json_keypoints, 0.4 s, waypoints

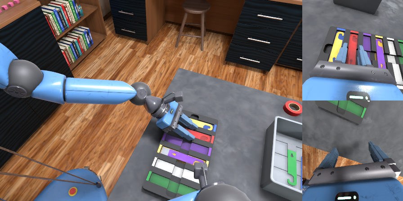R 468 -315 124, 0 0 -100, 96 -28 0, 94. L 637 -69 27, 55 -62 -56, -75 -67 0, 33. Camera 381 -310 616, 26 57 -78, 89 -45 -3
{"right": {"points": [467.7, -315.6, 244.3, 413.4, -299.2, 124.2, 522.6, -331.6, 124.4]}, "left": {"points": [570.9, 5.6, 94.5, 616.9, -86.4, 27.2, 656.7, -50.9, 27.0]}}

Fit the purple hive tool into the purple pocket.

{"left": {"points": [563.9, 0.0, 117.8, 609.9, -92.0, 50.3, 649.7, -56.5, 50.2]}}
